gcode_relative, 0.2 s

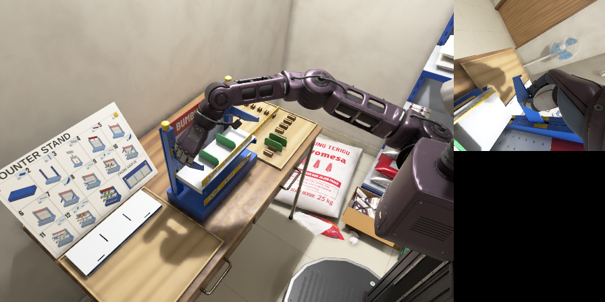R 629 88 248, 31 2 -95, -1 100 2, 0, tips 13 34 105, 18 47 106, 3 45 104, -10 42 103, -23 42 92. Base. Camera 291 555 873, 30 -63 -72, -90 -44 0

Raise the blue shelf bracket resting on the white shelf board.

G91 G1 X-0.1 Y0.2 Z-6.7 A-0.1 B-0.1 C0.0 S0.0
